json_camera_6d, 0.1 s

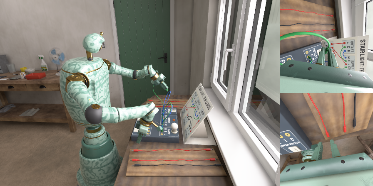R -5 273 998, -29 86 42, -16 39 -91, 26. L 212 -42 1393, 69 66 29, 63 -35 -70, 11. Base. Camera 717, -7 -93 -37
{"right": {"position": [-0.005, 0.273, 0.998], "rotation": [0.944, 0.329, -0.026, -0.160, 0.388, -0.908], "gripper": 0.026}, "left": {"position": [0.212, -0.042, 1.393], "rotation": [0.360, -0.661, 0.658, 0.628, -0.350, -0.695], "gripper": 0.011}, "base": [0.000, 0.000, 0.000]}

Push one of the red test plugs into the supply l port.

{"right": {"position": [-0.016, 0.285, 0.997], "rotation": [0.929, 0.369, -0.007, -0.160, 0.384, -0.909], "gripper": 0.026}, "left": {"position": [0.202, -0.034, 1.353], "rotation": [0.579, -0.744, 0.332, 0.396, -0.099, -0.913], "gripper": 0.000}, "base": [0.000, 0.000, 0.000]}
